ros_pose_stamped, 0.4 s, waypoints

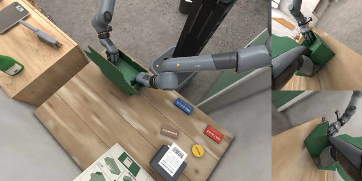R 621 -133 23, 53 19 -83, -21 97 9, 5, tips 16 41 121, 25 63 123, 6 63 124, -14 63 121. L 587 107 35, 27 -6 -96, -14 99 -10, 4, tips 16 -47 121, 25 -68 123, 6 -68 123, -15 -69 120. Base. Camera 783 318 754, -20 -27 -94, -76 65 -2
right_pose: {position: {x: 0.6212, y: -0.1327, z: 0.0235}, orientation: {x: -0.089, y: 0.952, z: 0.074, w: 0.284}}
right_gripper: {position: 0.0047}
right_thumb: {thumb_x: 0.0161, thumb_y: 0.0414, thumb_z: 0.1213}
right_index: {index_x: 0.0250, index_y: 0.0627, index_z: 0.1234}
right_middle: {middle_x: 0.0056, middle_y: 0.0626, middle_z: 0.1243}
right_ring: {ring_x: -0.0140, ring_y: 0.0629, ring_z: 0.1214}
left_pose: {position: {x: 0.5873, y: 0.1069, z: 0.0347}, orientation: {x: -0.077, y: 0.987, z: -0.038, w: 0.133}}
left_gripper: {position: 0.0040}
left_thumb: {thumb_x: 0.0163, thumb_y: -0.0473, thumb_z: 0.1208}
left_index: {index_x: 0.0254, index_y: -0.0676, index_z: 0.1233}
left_middle: {middle_x: 0.0056, middle_y: -0.0681, middle_z: 0.1234}
left_ring: {ring_x: -0.0146, ring_y: -0.0688, ring_z: 0.1197}
base: {forward: 0.0000, left: 0.0000, turn_left: 0.000}

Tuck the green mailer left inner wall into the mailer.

right_pose: {position: {x: 0.6210, y: -0.1381, z: 0.0055}, orientation: {x: -0.094, y: 0.949, z: 0.074, w: 0.292}}
right_gripper: {position: 0.0005}
right_thumb: {thumb_x: 0.0183, thumb_y: 0.0507, thumb_z: 0.1179}
right_index: {index_x: 0.0248, index_y: 0.0582, index_z: 0.1222}
right_middle: {middle_x: 0.0056, middle_y: 0.0577, middle_z: 0.1227}
right_ring: {ring_x: -0.0138, ring_y: 0.0597, ring_z: 0.1205}
left_pose: {position: {x: 0.5869, y: 0.1089, z: 0.0264}, orientation: {x: -0.073, y: 0.977, z: -0.020, w: 0.197}}
left_gripper: {position: 0.0000}
left_thumb: {thumb_x: 0.0186, thumb_y: -0.0522, thumb_z: 0.1191}
left_index: {index_x: 0.0264, index_y: -0.0648, index_z: 0.1225}
left_middle: {middle_x: 0.0056, middle_y: -0.0620, middle_z: 0.1216}
left_ring: {ring_x: -0.0146, ring_y: -0.0637, ring_z: 0.1186}
